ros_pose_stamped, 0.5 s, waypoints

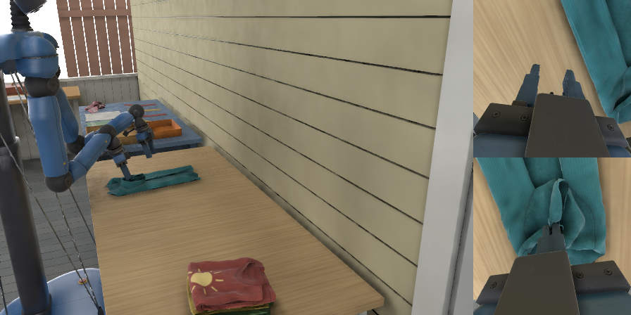R 355 4 57, 29 2 -96, 0 -100 -2, 3. L 494 173 92, 21 -6 -98, -54 -84 -6, 40. Base. Camera 186 -1855 753, 33 88 -33, 93 -36 -3
right_pose: {position: {x: 0.3546, y: 0.0039, z: 0.0572}, orientation: {x: -0.989, y: 0.000, z: -0.145, w: 0.010}}
right_gripper: {position: 0.0026}
left_pose: {position: {x: 0.4939, y: 0.1725, z: 0.0923}, orientation: {x: -0.954, y: 0.281, z: -0.109, w: 0.001}}
left_gripper: {position: 0.0396}
base: {forward: 0.0000, left: 0.0000, turn_left: 0.000}

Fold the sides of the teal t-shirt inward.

right_pose: {position: {x: 0.3547, y: -0.0210, z: 0.0574}, orientation: {x: -0.988, y: 0.034, z: -0.148, w: 0.003}}
right_gripper: {position: 0.0027}
left_pose: {position: {x: 0.5049, y: 0.1378, z: 0.0927}, orientation: {x: -0.943, y: 0.313, z: -0.111, w: -0.003}}
base: {forward: 0.0000, left: 0.0000, turn_left: 0.072}
